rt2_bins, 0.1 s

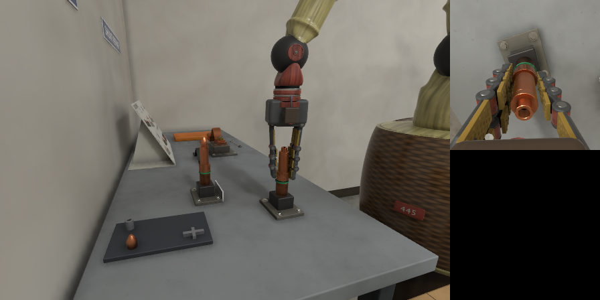R 430 -207 112, -1 0 -100, 86 -50 -1, 31. Base. Camera 843 177 311, -51 -82 -26, -85 53 -1

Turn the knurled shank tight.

0 128 128 128 128 128 83 254 128 128 128
